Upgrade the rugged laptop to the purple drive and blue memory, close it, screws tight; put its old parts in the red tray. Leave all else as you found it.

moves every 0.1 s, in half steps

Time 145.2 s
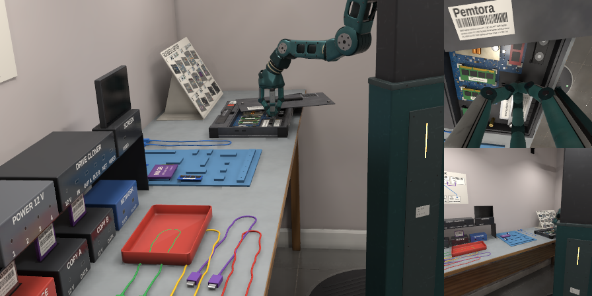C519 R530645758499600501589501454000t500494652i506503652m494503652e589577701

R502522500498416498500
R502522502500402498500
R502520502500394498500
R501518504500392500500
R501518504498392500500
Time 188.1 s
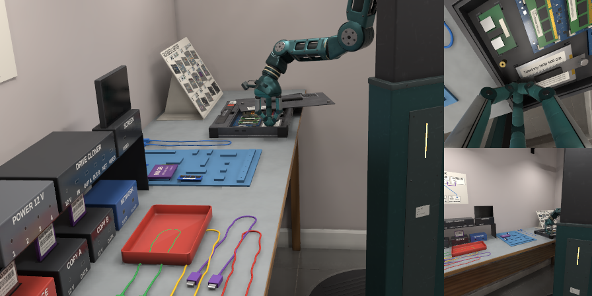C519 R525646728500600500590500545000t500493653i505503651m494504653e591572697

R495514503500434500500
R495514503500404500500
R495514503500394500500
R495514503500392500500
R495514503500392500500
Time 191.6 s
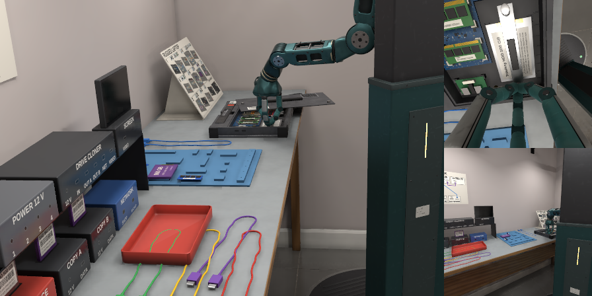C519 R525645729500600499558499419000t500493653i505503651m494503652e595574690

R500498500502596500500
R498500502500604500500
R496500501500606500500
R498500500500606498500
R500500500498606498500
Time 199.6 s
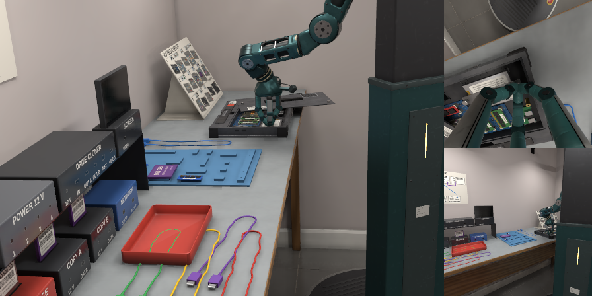C519 R525646728499600500418499443000t500493653i505503651m494503652e568566699

R500512498500404498500
R500512498500406498500
R500512498500406500500
R500512498500406500500
R500512498500406500500
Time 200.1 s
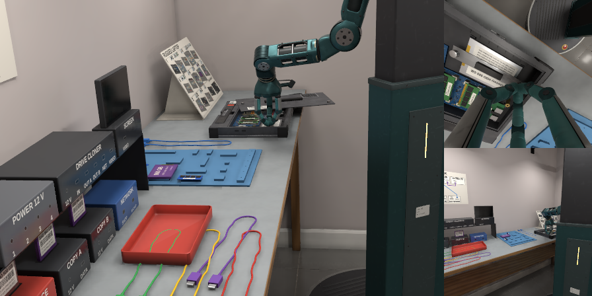C519 R525646728500600500483500401000t500493653i505503651m494503652e583571693

R500512498500406502500
R500512498500406502500
R500512498500408500500
R500512500500412500500
R500512500500418502500
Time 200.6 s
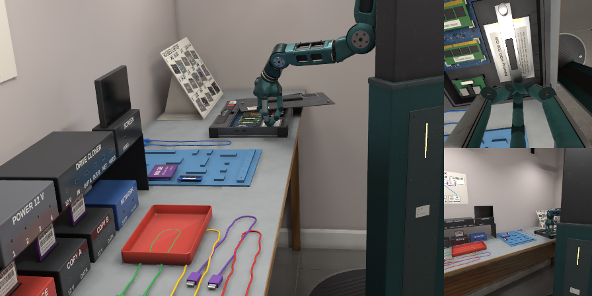C519 R525646728501600500564499423000t500493653i505503651m494503652e595573690

R500512500500442502500
R500512500500474502500
hold
hold
R500510500
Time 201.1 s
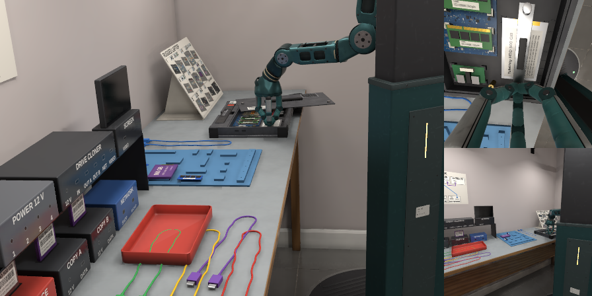C519 R525646728499600500582501443000t500493653i505503651m494503652e597574690

R500502500
R500496500500506498500
R500496500500534498500
R500496500500564500500m520488486
R500498498500584500500m521488485
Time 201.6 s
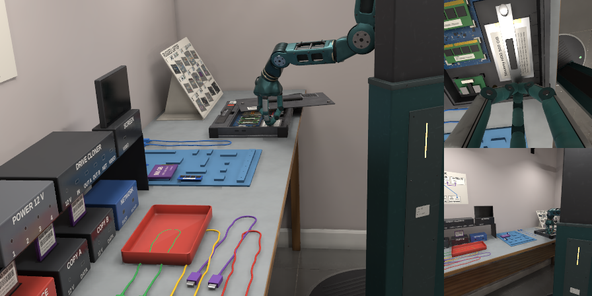C519 R525645728500600500559500419000t500493653i505503651m494503652e596574690

R498498500500596500500
R498500502500604500500
R496500501500606500500
R496500499500606500500
R498500500500606500500
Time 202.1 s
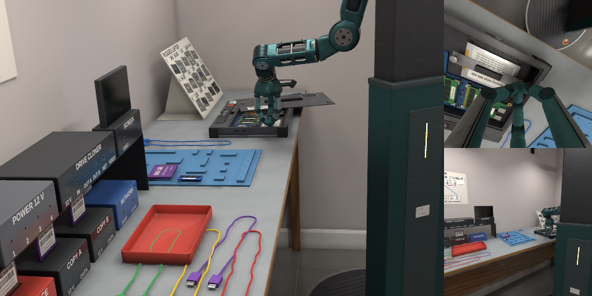C519 R525645728499600500465500406000t500493653i505503651m494503652e582571693

R500500500500606498500
R500500500498606498500
R500500500498606500500
R498500500498606500500
R498500500498606500500
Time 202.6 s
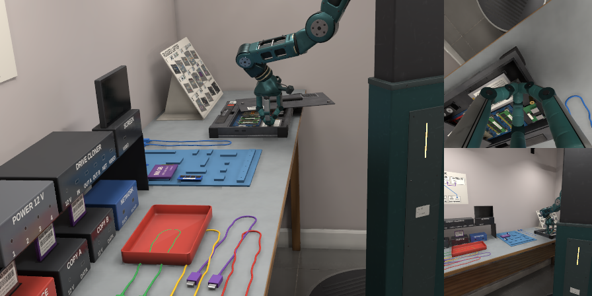C519 R525645728500600501402500480000t500493653i505503651m494503652e566565701

R500498500498606500500
R502498500498606500500
R502500500498606500500
R500500502498606502500
R500500502500606502500
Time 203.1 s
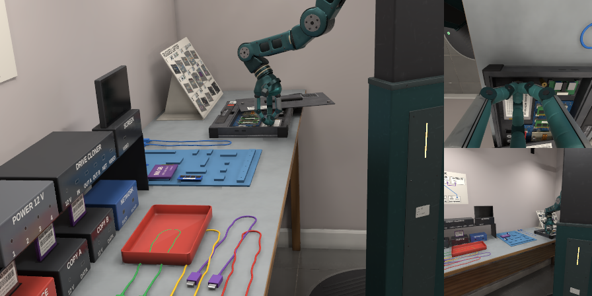C519 R525645728500600500431500572000t500493653i505503651m494503652e564561709

R502500500500606500500
R502500500500604500500
R500500500500604502500
R500500500500606502500
R502500500500606502500
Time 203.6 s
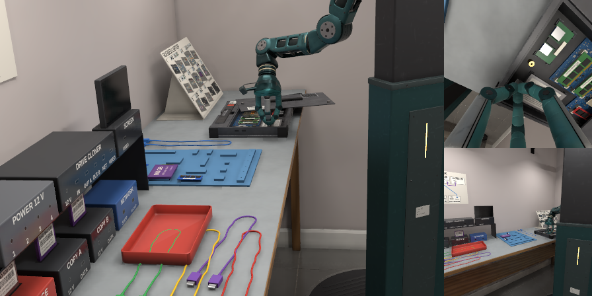C519 R525645728500600501524499597000t500493653i505503651m494503652e577567707

R502502500500606500500
R502502500500604500500
R502500500500604502500
R502500498502606502500
R500500498502606500500
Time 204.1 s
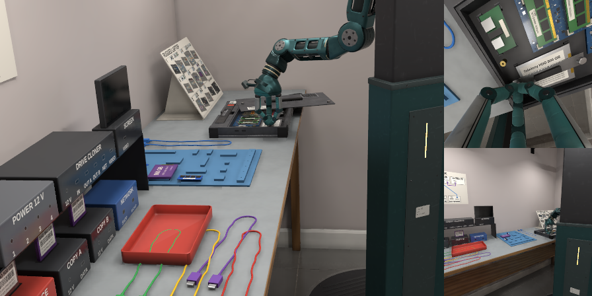C519 R525645728501600499595500532000t500493653i505503651m494503652e591573696

R500500500502602500500
R500502500502590500500
R500502500502580500500
R500500500502554500500
R498498500
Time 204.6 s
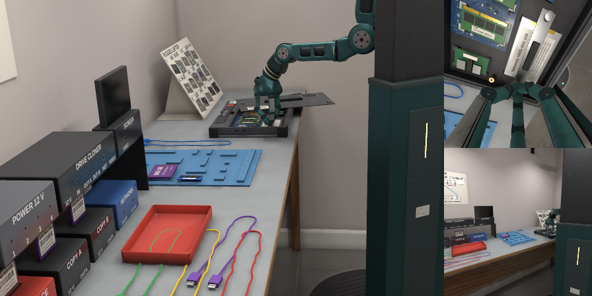C519 R525645728500600500594500466000t500493653i505503651m494503652e598574690

R500500500500504500500
hold
hold
hold
R500508498
R500514498500494500500
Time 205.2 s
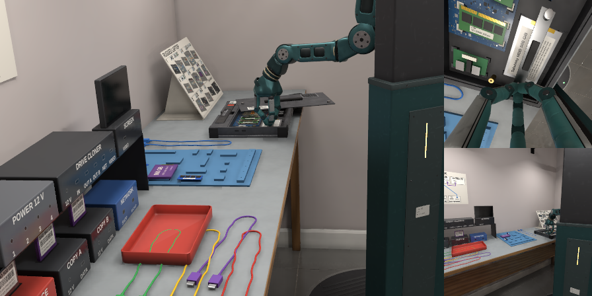C519 R525646728500600500593500464000t500493653i505503651m494503652e598574690

R502512500500466500500m520488486
R502510500500438498500m521488485
R500510500500420498500
R500510500498406500500
R500510500498396500500
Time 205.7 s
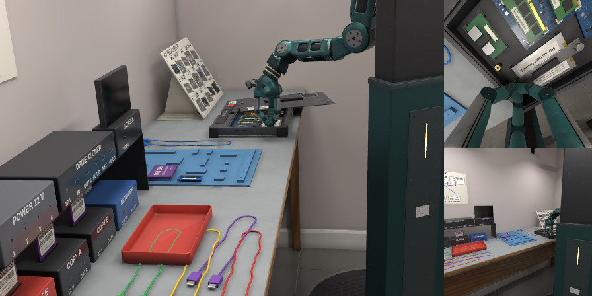C519 R525646728500600501595500531000t500493653i505503651m494503652e594573694

R500510500500392500500
R500510500498392500500
R498510502498392500500
R498510502498392500500
R498510500498392498500
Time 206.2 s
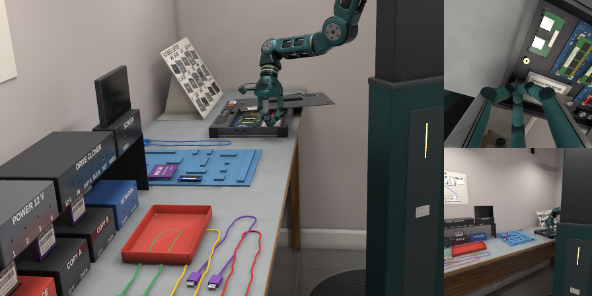C519 R525646728499600501524499597000t500493653i505503651m494504652e580569705

R498510500498392498500
R498510500498392498500
R498510500500394500500
R498510500500394500500
R498510500500392498500
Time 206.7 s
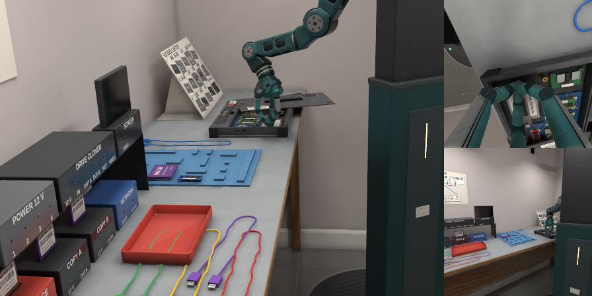C519 R525646728499600501431499573000t500493653i505503651m494503652e566562710

R498510500500392498500
R498510500500392498500
R498510498500392498500
R498510498500392498500
R498510498500392498500
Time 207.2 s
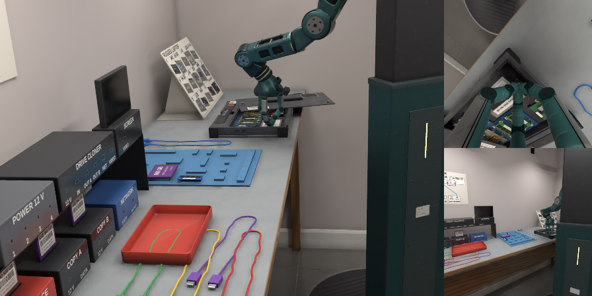C519 R525646729500600500402500481000t500493653i505503651m494503652e564563703

R498510498500392500500
R498510498500392500500
R498510498500392500500
R498510498500392500500
R500510498502392500500
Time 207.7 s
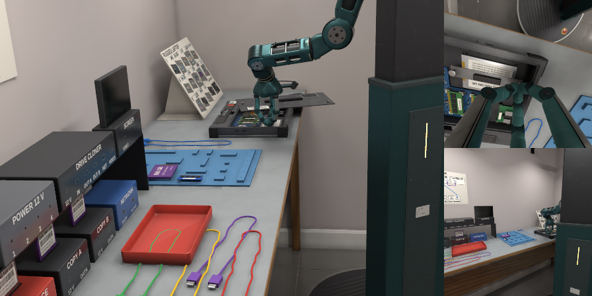C519 R525646728500600499464499407000t500493653i505503651m494503652e577570695

R500510498502394500500
R500510498500394500500
R500510498500392500500
R502510498500396502500
R502510498500408502500
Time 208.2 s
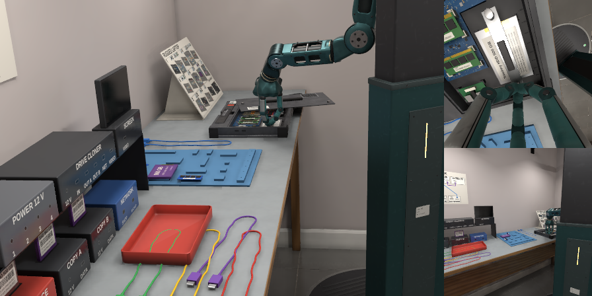C519 R525646728500600500557500418000t500493653i505503651m494503652e593573691

R502510498500418500500
R502510500500440500500
R502510500500472502500
hold
hold
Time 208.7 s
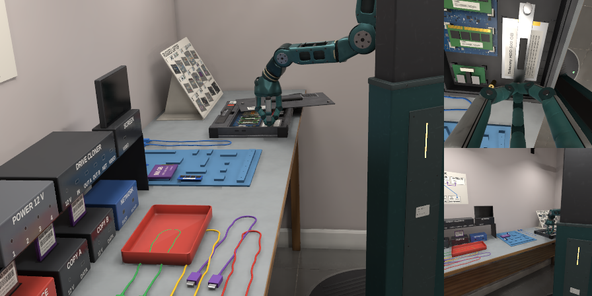C519 R525646728500600500582501443000t500493653i505503651m494503652e597574690

R500502500
R500496500500506500500
R502496498500534498500
R502496498498566500500m520488486
R500498500500584500500m521488485
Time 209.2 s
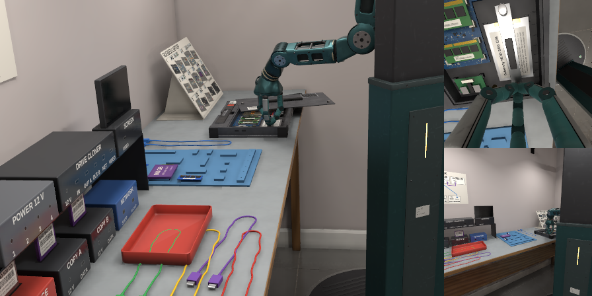C519 R525645728500600499565499424000t500493653i505503651m494503652e596574690

R498500500500596500500
R496500501500604500500
R496500501500606500500
R496500499500606500500
R498500500500606498500
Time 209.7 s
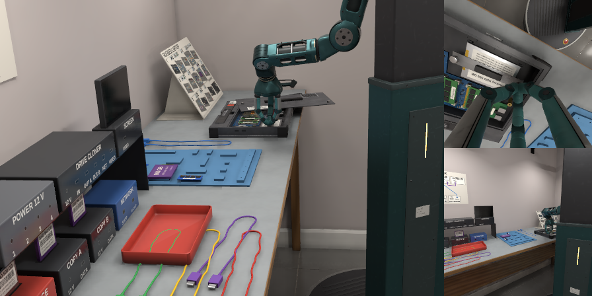C519 R525645728499600500465500406000t500493653i505503651m494503652e583571693

R500498500498606498500
R500498500498606500500
R498500500498606500500
R498500500498606500500
R500500500498606498500
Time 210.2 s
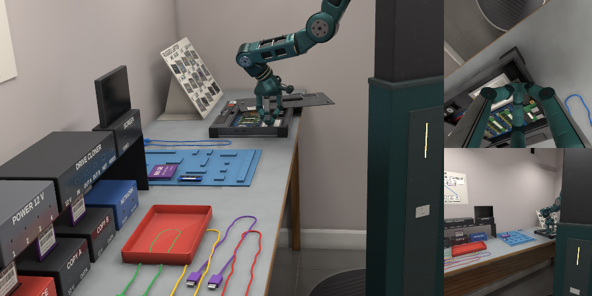C519 R525645728499600501405499470000t500493653i505503651m494503652e567565701

R500500500496606497500
R500500500498606498500
R500500502498606498500
R500498502500606500500
R500498502502606502500
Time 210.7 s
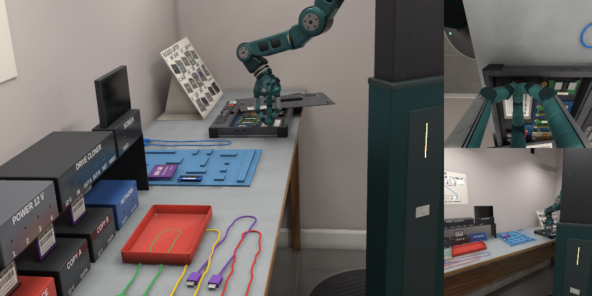C519 R525645728501600500431501572000t500493653i505503651m494503652e563561710

R502500500501604504500
R502500500500604502500
R502502500500606502500
R500502500500606502500
R500500498500606502500
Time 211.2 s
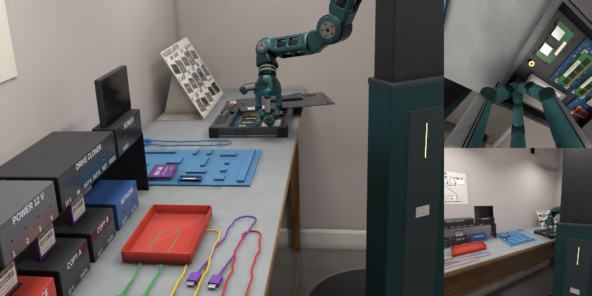C519 R525645728500600500524500597000t500493653i505503651m494503652e577567707

R502500500500606500500
R502500500500606500500
R502500500500606502500
R502502498502604502500
R502502498502604500500
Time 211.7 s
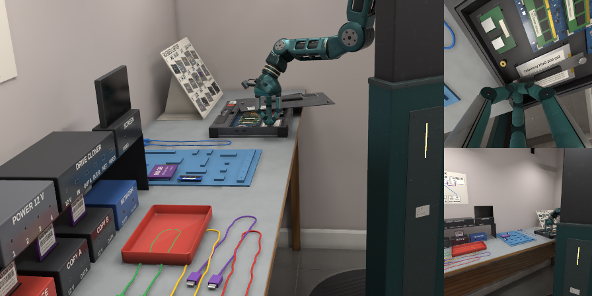C519 R525645728500600499595500532000t500493653i505503651m494503652e591573696

R500500500502600500500
R500500500502592500500
R500500500502582500500
R498500500502554500500
hold
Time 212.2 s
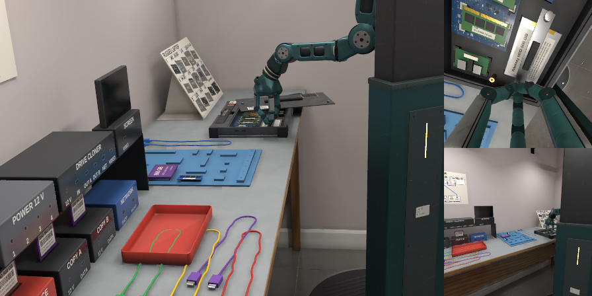C519 R525645728500600500593500464000t500493653i505503651m494503652e598574690

hold
R502502500500500500500
hold
hold
R500506498
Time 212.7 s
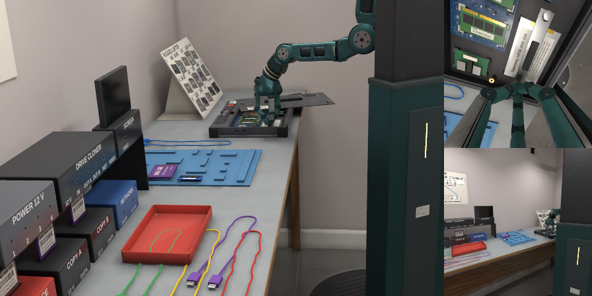C519 R525645728500600500593500464000t500493653i505503651m494503652e598574690

R500512498500498500500
R500510500500472500500m520488485
R500510500500442498500
R500510500500422498500
R500510500498408500500
